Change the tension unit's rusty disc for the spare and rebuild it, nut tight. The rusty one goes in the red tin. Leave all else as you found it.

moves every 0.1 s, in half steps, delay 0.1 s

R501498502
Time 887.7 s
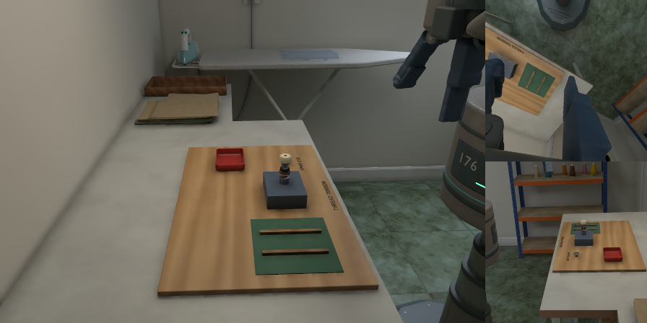C527 R572550375501600500527500404090e634431422

R495496511500506500500
R485494525500514500500
R469502543500534500500
R457514560500560500460
R451526567500580500460
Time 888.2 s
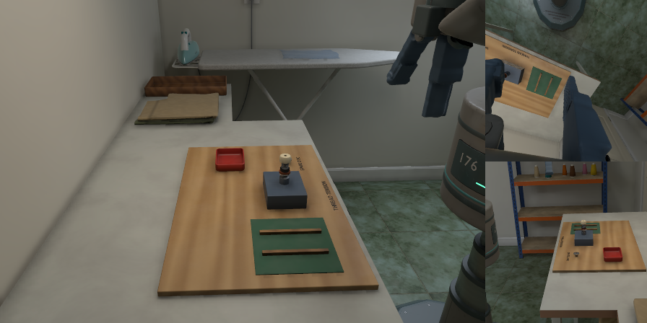C527 R566552383501600500503500400076e631431424

R450530568500592502460
R452532567500598502483
R455530564501598502500
R457530559501598502500
R456530557501600502500
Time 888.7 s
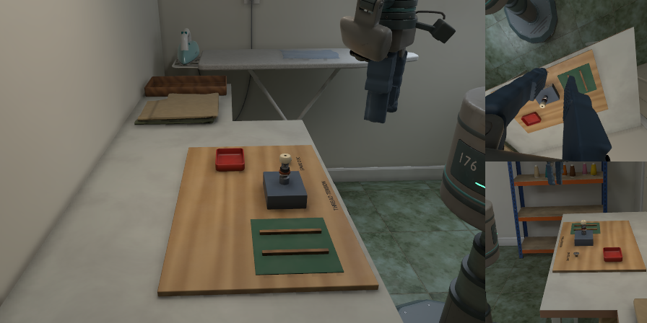C527 R553560400501600499425500434034e621435428

R458532556501600501500
R460532555502600501500
R460532556502600501500
R460532556500600502500
R459536556500600502500
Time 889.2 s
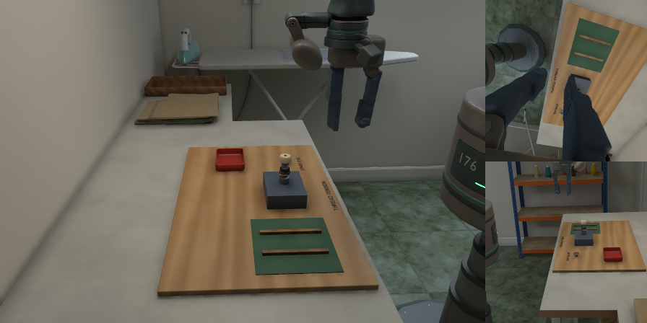C527 R542570414501600500402501520034e609440431

R457538560500600502500
R453542562501598502500
R450546567501598502500
R450550567501588501500
R453550565502570501500
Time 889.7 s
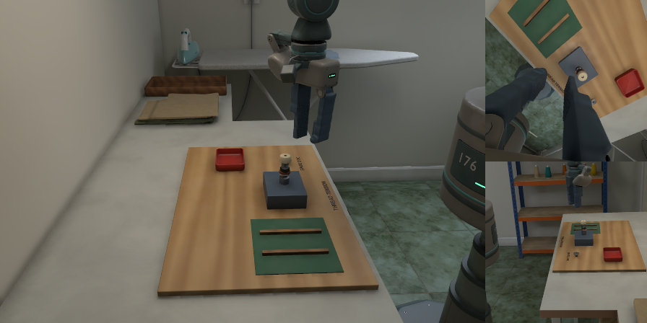C527 R529582431501600500453501588034e596449438

R464546551500546500500
R477538532499522502500
R489524515501506503500
hold
hold
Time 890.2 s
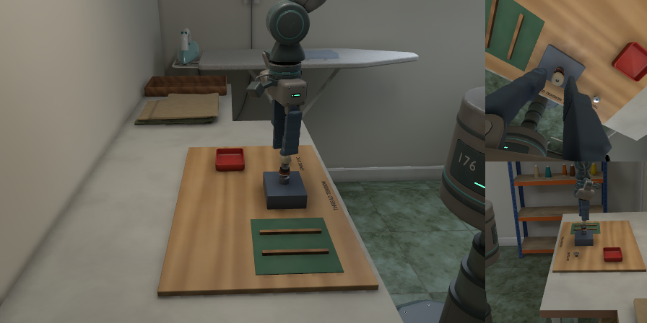C527 R523591439500600500473500596034e588456441

hold
hold
hold
R504494499
hold
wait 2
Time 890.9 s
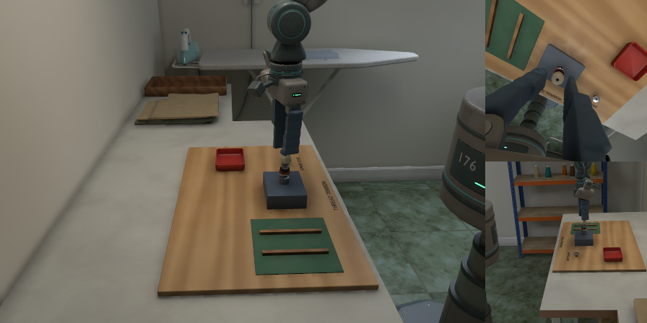C527 R523590439500600500473500596034e589456441

hold
R502498499
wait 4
R504504499
R505510497
R505514497
R504514499
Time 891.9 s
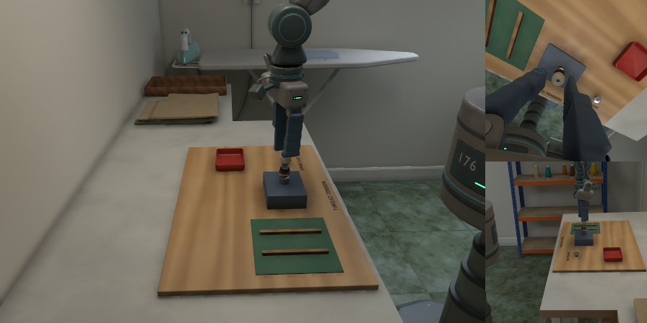C527 R524592439500600500473500596034e588457441

R504514499
R503514497
R504514495
R504512495
R503506497
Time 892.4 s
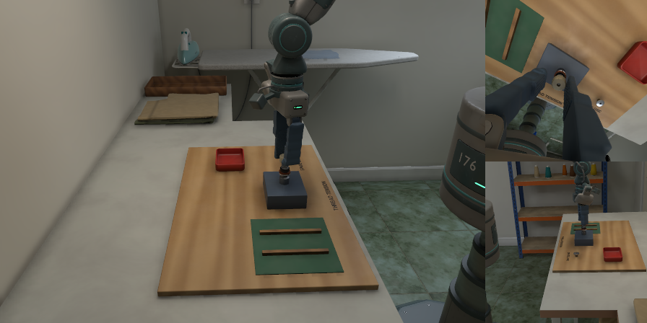C527 R524596438500600500473500596034e586459441

hold
hold
R503498497500500500466
hold
hold
hold
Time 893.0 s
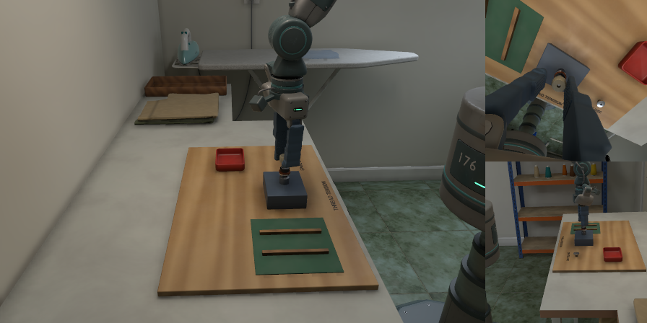C527 R524597438500600500473500596024e586459441

hold
R502498499
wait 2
R501498498498472499500
R497498495498442499500
R496498494500414500500
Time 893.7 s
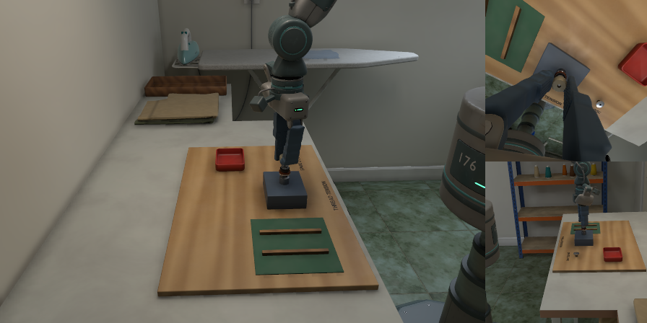C527 R524597438500600500466500594023e585459441

R495498493500396500500
R494498491500386500500
R496498490500384500500
R500498488500384500500
R500498487501386502500
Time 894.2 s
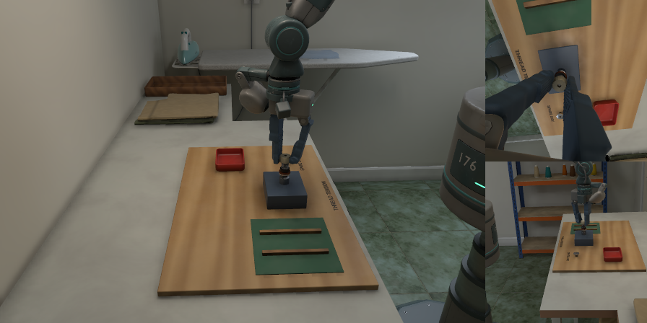C527 R522597436500600500402500519022e585460439

R503498488500386502500
R505498489502384500500
R508498490502384501500
R510498492502386501500
R511498494500386500500
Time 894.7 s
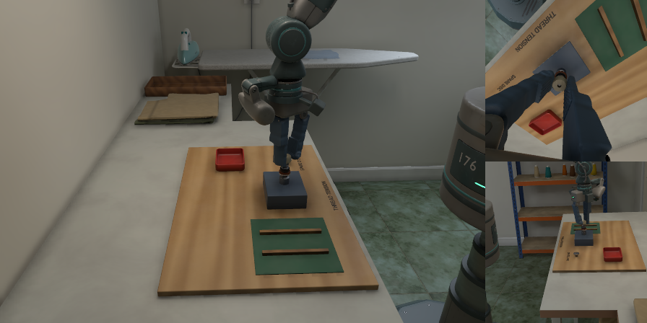C527 R523597433500600500434500425022e585460438

R511498495500386500500
R512498497500386500500
R512498500502386500500
R510498502502386500500
R509498504502388500500
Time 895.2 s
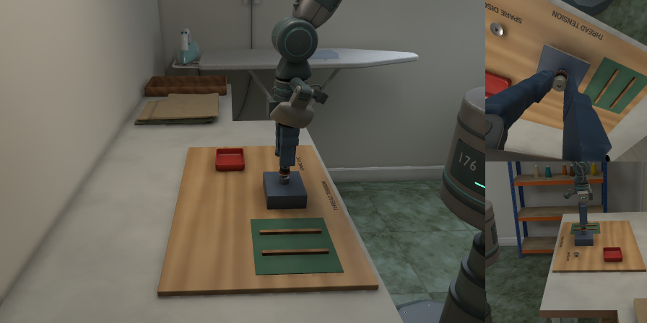C527 R526597433500600500532500405022e586458438

R508498506502388501500
R507498508502388501500
R505498509501388501500
R503498510503390501500
R501498510503390501500
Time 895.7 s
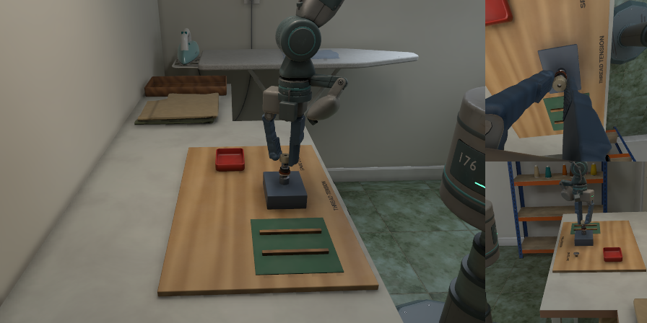C527 R528597435500600499595499468022e587458439

R499498510502388502500
R497498510502388502500
R496498507501388502500
R494498506503388504500
R493498505502392504500
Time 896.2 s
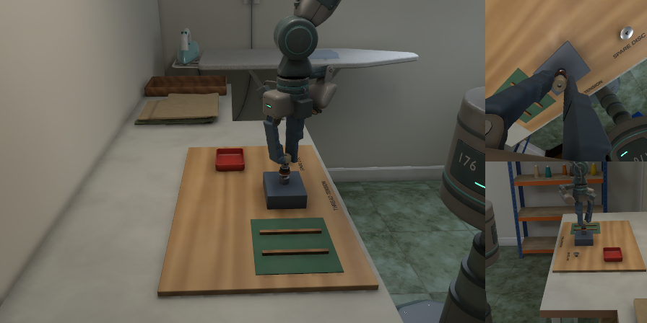C527 R527597437501600499570499571022e586458440

R494498502500412503500
R496498500501436502500
R497498499501464502500
hold
hold
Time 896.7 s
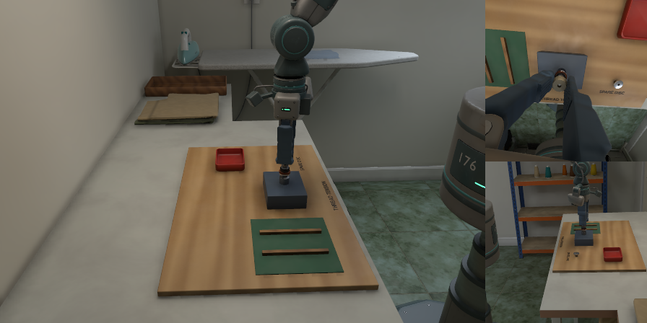C527 R525597438501600500518500598022e586459441

hold
R502498500498502502510
hold
hold
R502498498
R502498500500506500500
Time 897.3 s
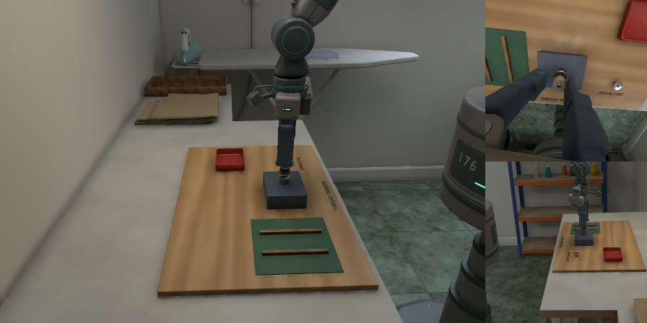C527 R525597438500600500518500598032e586458441

R504498501500518500500
R509498502500546500500
R512496499500580500500
R513496494500604500500
R512498489498612501500
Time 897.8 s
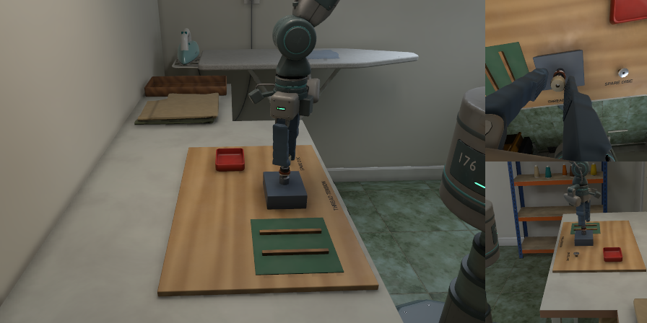C527 R527597438500600500557500582032e587458441

R511498488498612501500
R510498487500612500500
R504498487500612500500
R502498486498612499500
R499496486498612500500
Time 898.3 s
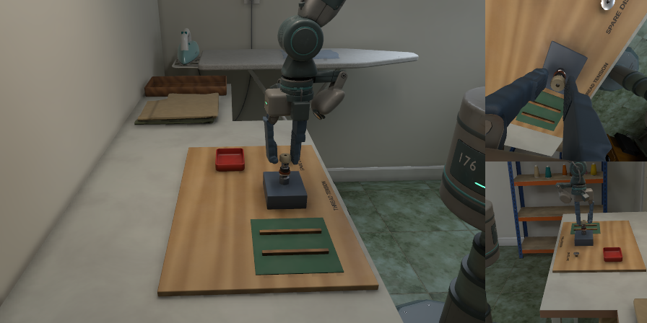C527 R528597435500600500600500494032e587457439

R496496488498612500500
R496498489500612500500
R494498490500612500500
R492498491499612501500
R489498495499614502500
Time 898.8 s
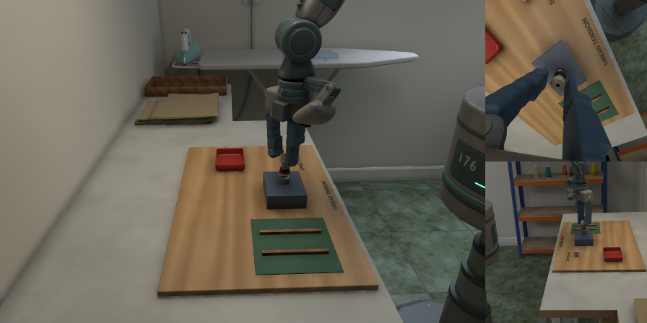C527 R526597432500600500547500412032e587458437

R487498499498614499500
R488498500498614500500
R490496504498616500500
R491496506500616502500
R493498508501616502500
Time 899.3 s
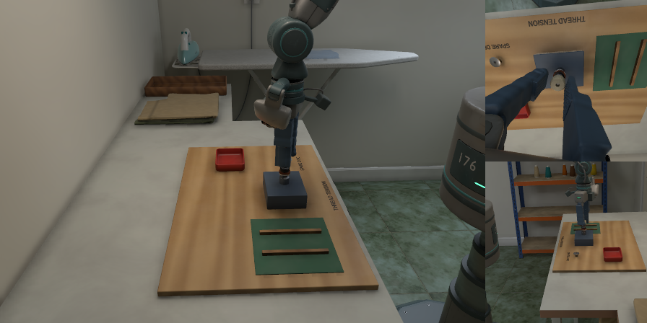C527 R523597433500600500447500415032e585460438

R495498509500616500500
R495498512499616502500
R497498514499618502500
R503498513500618500500
R505496514498616500500
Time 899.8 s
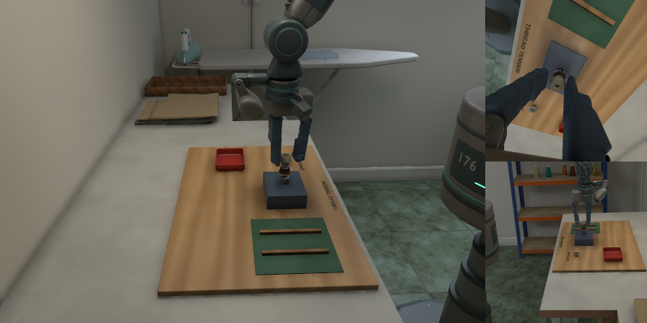C527 R521597436500600500400500506032e584461439

R508496509498602500500
R510496505500578500500
R509498499500548500468
hold
R504498499500504500500
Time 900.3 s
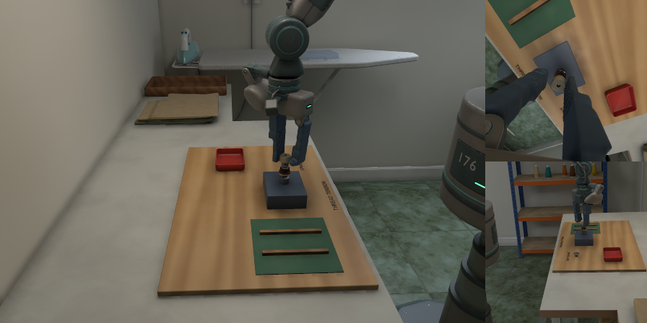C527 R523597437500600499427500568032e585460440

hold
hold
R503498500
hold
hold
R501498499501472499500
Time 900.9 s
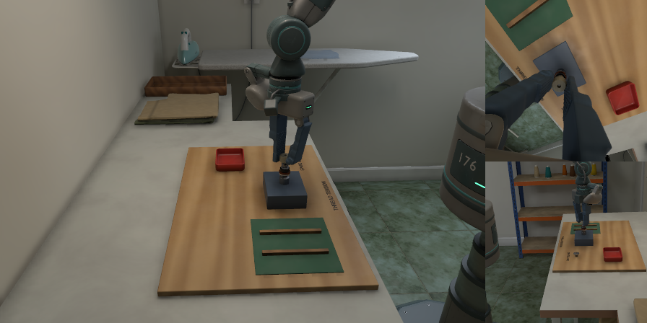C527 R523597437499600500428500570023e585460440

R500498494501442499500
R499498493500414500500
R499498491500398500500
R502498490500390500500
R504498489500388500500
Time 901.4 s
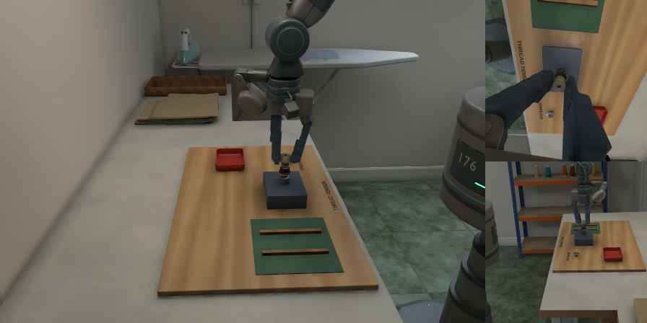C527 R522597436500600500401500510023e585460439

R506498490502386500500
R508498491502386500500
R510498493501388498500
R509498494501388498500
R510498496501388499500
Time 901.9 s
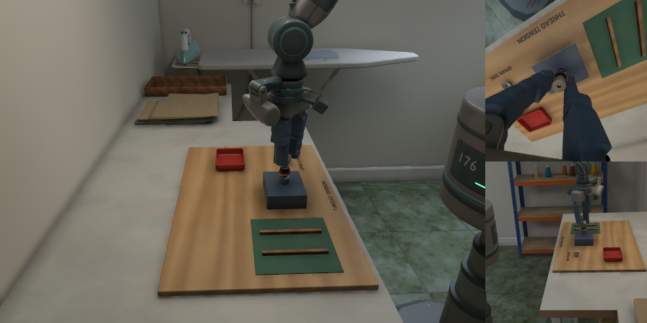C527 R524597433500600499449499414023e586459438

R511498498503388501500
R511498501503388501500
R510498503502388500500
R510498505502390500500
R509498505502390501500
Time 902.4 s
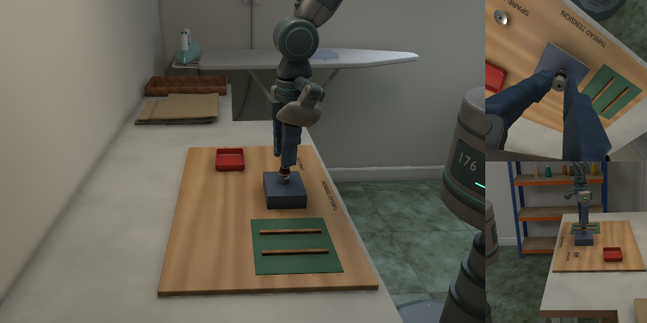C527 R526597433500600499537499407023e586458438

R508498506504390502500
R507498508503390503500
R505498509501390502500
R503498510503392501500
R501498510502392501500
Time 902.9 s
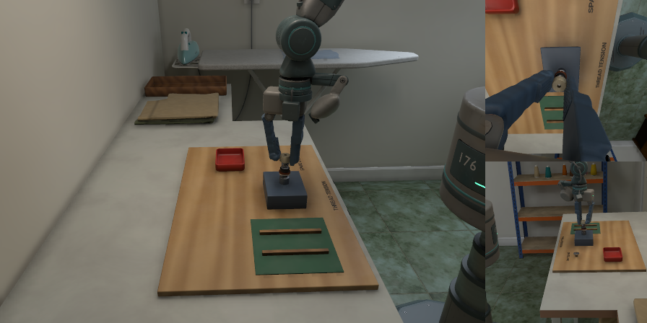C527 R528597435501600499598499481023e587458439

R499498510502392502500
R497498508502390502500
R496498507501390503500
R494498506502392501500
R493498505502396501500
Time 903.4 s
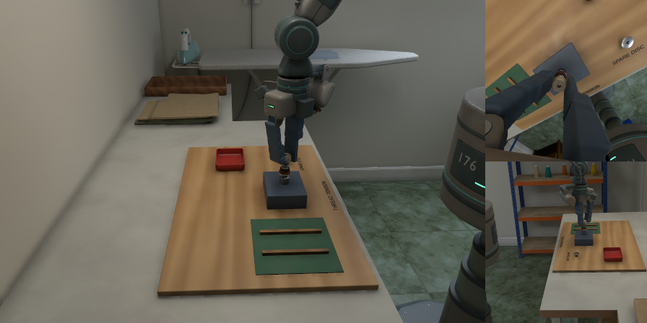C527 R527597438500600500562500578023e587458440

R494498502501412502500
R496498500501436502500
R498498501500466500500
R500498500500488500500
hold
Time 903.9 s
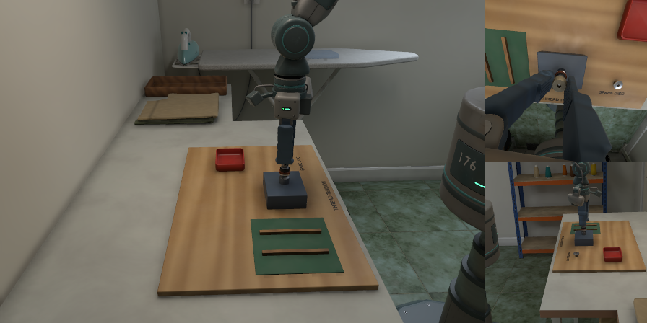C527 R525597438500600500518500598023e586458441

hold
R502498500500500500510
R502498500500502500509
R504498501500512502500
R507498503500530502500
R510496500500564500500
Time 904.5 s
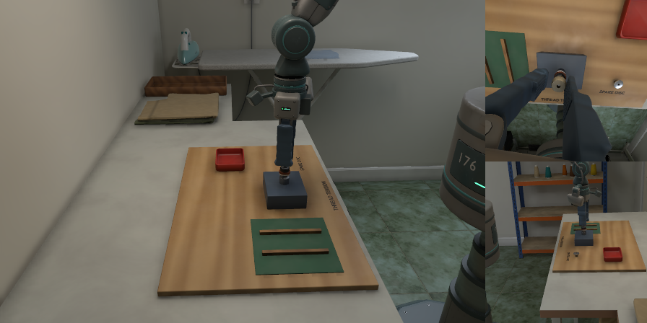C527 R526597439500600500527500596032e586458441

R511496495500594500500
R513498490498608501500
R512498489498612501500
R511498488499612499500
R506496487498612499500
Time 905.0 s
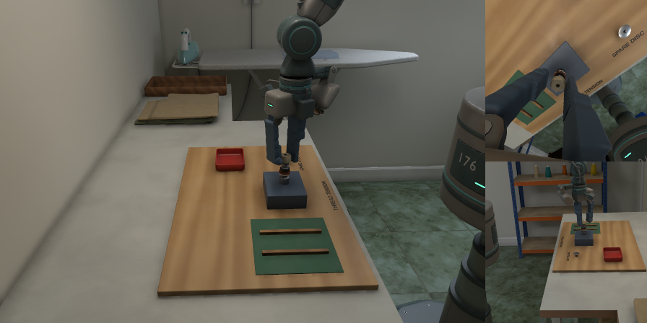C527 R528597437500600500594500534032e587457440

R503498486498612499500
R500498486500612500500
R499498486500612500500
R496496486498612501500
R495496489498612501500
